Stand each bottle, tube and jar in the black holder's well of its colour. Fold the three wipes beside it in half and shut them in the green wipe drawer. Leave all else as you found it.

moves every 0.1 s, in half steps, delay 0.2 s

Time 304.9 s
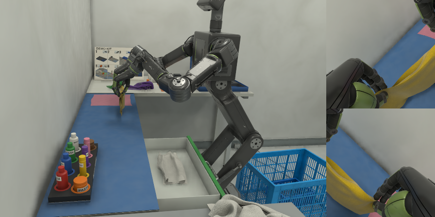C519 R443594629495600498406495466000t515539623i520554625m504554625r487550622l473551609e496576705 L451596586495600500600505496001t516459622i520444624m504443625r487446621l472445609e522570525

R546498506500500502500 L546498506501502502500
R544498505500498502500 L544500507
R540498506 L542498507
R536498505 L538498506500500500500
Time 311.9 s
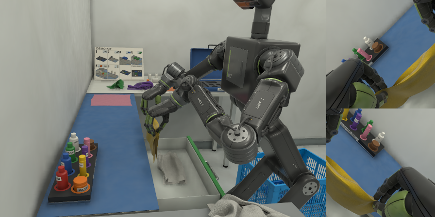C519 R490601525494600497407493464000t515539623i520554625m504554625r487550622l473551609e530583606 L498603483493600501600507495001t516459622i520444624m504443625r487446621l472445609e556578413

R500532500 L501534502500502498500
R502532500500500498500 L500532500
R506532501 L504534501500500498500
R510530502500500498500 L508532502
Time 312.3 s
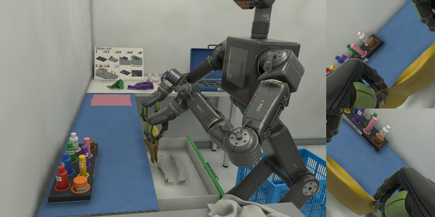C519 R490608526495600499407495464000t515539623i520554625m504554625r487550622l473551609e532585607 L498611483495600500600505495001t516459622i520444624m504443625r487446621l472445609e559581414

R517526504 L515528504
R524520504 L522522502
R526516505 L526520503e512504495
R526514505 L526518505e511504497
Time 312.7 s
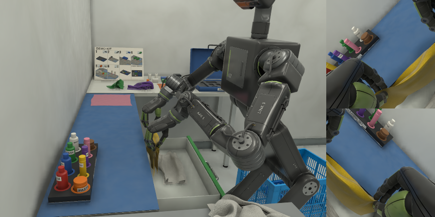C519 R491615526497600499407497464000t515539623i520554625m504554625r487550622l473551609e535587608 L500618483496600500600504495001t516459622i520444624m504443625r487446621l472445609e562583414

R524514504 L522516504
R522512504 L520514503
R514506502 L514508503
hold
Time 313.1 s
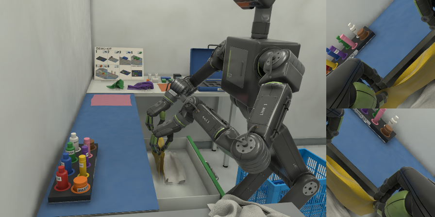C519 R496619527497600499407496464000t515539623i520554625m504554625r487550622l473551609e539588610 L505622484496600500600504495001t516459622i520444624m504443625r487446621l472445609e565585413

hold
hold
hold
hold
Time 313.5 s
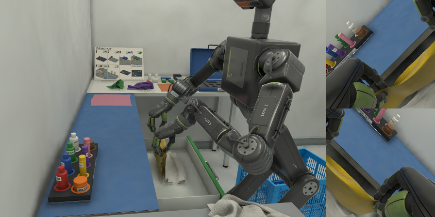C519 R498620527497600499407497464000t515539623i520554625m504554625r487550622l473551609e540589610 L506624484496600501600504495001t516459622i520444624m504443625r487446621l472445609e566586413

R500498502 L500498500
hold
hold
hold
